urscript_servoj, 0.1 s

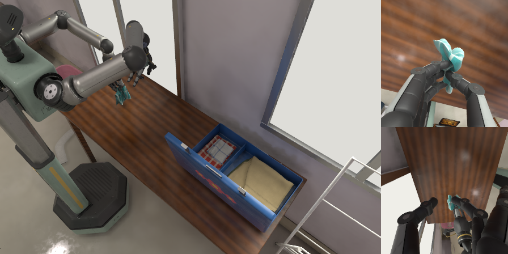R joints 120 37 -119 100 -73 23 -28, 546 -212 358, -1 7 -100, -100 2 1, 27, tips 0 -23 145, 23 102 129, 0 21 146, -23 101 131. L joints 87 11 -107 92 -72 -4 -82, 483 7 160, 0 0 -100, 28 -96 0, 0, tips 0 10 144, 23 1 144, 0 -7 147, -23 2 144. Torso joints 852. Base. Camera -194 -1165 1452, 46 39 -80, 64 -76 0
servoj([2.0858, 0.6502, -2.0752, 1.7483, -1.2666, 0.4027, -0.4904]) # right
rq_move(201) # right
set_thumb([0.000, -0.023, 0.145]) # right
set_index([0.023, 0.102, 0.129]) # right
set_middle([0.000, 0.021, 0.146]) # right
set_ring([-0.023, 0.101, 0.131]) # right
servoj([1.5207, 0.1841, -1.8743, 1.6023, -1.2544, -0.0619, -1.4397]) # left
rq_move(255) # left
set_thumb([0.000, 0.010, 0.144]) # left
set_index([0.023, 0.001, 0.144]) # left
set_middle([0.000, -0.007, 0.147]) # left
set_ring([-0.023, 0.002, 0.144]) # left
set_torso([0.852])
set_base([0.000, 0.000, 0.0000])

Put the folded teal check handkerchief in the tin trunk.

servoj([2.0822, 0.6500, -2.0761, 1.7489, -1.2636, 0.3989, -0.4893]) # right
set_thumb([0.000, -0.024, 0.145]) # right
set_index([0.023, 0.103, 0.129]) # right
set_middle([0.000, 0.022, 0.147]) # right
set_ring([-0.023, 0.103, 0.129]) # right
servoj([1.5470, 0.1891, -1.8837, 1.6239, -1.2462, -0.0437, -1.3792]) # left
set_thumb([0.000, 0.000, 0.139]) # left
set_index([0.023, 0.002, 0.144]) # left
set_middle([0.000, 0.004, 0.143]) # left
set_torso([0.854])
set_base([0.000, 0.000, -0.0001])
